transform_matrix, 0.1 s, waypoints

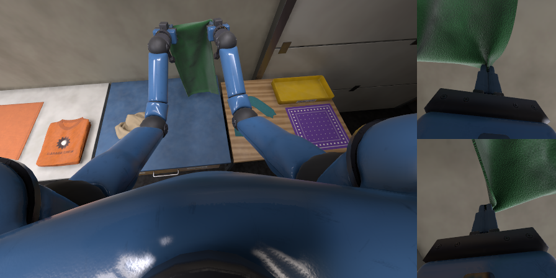R 863 -108 1324, 96 14 -23, -14 99 0, 3. L 863 99 1321, 96 -14 -23, 15 99 -1, 5. Base. Head -6 67. Camera 88 -6 1739, 38 -4 -92, -11 -99 0
right matrix: -0.223 -0.141 0.965 0.863 -0.035 0.990 0.136 -0.108 -0.974 -0.003 -0.226 1.324; gripper: 0.003
left matrix: -0.229 0.147 0.962 0.863 0.028 0.989 -0.144 0.099 -0.973 -0.006 -0.230 1.321; gripper: 0.005
base: 0.000 0.000 0.000
head: -0.106 1.174

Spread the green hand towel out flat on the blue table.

right matrix: -0.224 -0.140 0.965 0.863 -0.031 0.990 0.136 -0.109 -0.974 0.000 -0.226 1.324; gripper: 0.000
left matrix: -0.229 0.144 0.963 0.864 0.028 0.990 -0.141 0.100 -0.973 -0.005 -0.231 1.321; gripper: 0.003
